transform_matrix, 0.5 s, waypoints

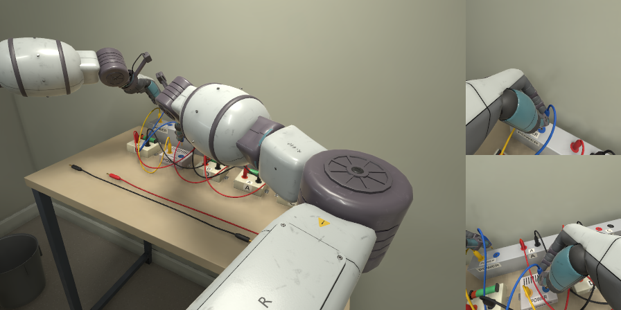R 931 109 113, 22 56 -80, 88 -46 -9, 0, tips 18 45 153, 24 70 155, 9 56 79. L 1036 251 146, 40 -51 -76, -77 -64 3, 0, tips 20 -51 153, 24 -75 155, 9 -56 79. Base. Camera 260 -314 483, 82 30 -48, 40 -91 11
right matrix: 0.417 0.883 0.215 0.931 0.689 -0.462 0.559 0.109 0.593 -0.085 -0.801 0.113; gripper: 0.000; thumb: 0.018 0.045 0.153; index: 0.024 0.070 0.155; middle: 0.009 0.056 0.079
left matrix: 0.500 -0.770 0.396 1.036 -0.578 -0.637 -0.510 0.251 0.645 0.025 -0.764 0.146; gripper: 0.000; thumb: 0.020 -0.051 0.153; index: 0.024 -0.075 0.155; middle: 0.009 -0.056 0.079
base: 0.000 0.000 0.000

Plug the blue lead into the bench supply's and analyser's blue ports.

right matrix: 0.419 0.882 0.215 0.923 0.690 -0.463 0.557 0.106 0.591 -0.085 -0.802 0.084; thumb: 0.022 0.053 0.151; index: 0.026 0.061 0.152; middle: 0.009 0.055 0.079
left matrix: 0.503 -0.765 0.402 1.036 -0.575 -0.644 -0.505 0.250 0.645 0.023 -0.764 0.123; thumb: 0.023 -0.062 0.150; index: 0.026 -0.064 0.152; middle: 0.009 -0.055 0.079
base: 0.000 0.000 0.001
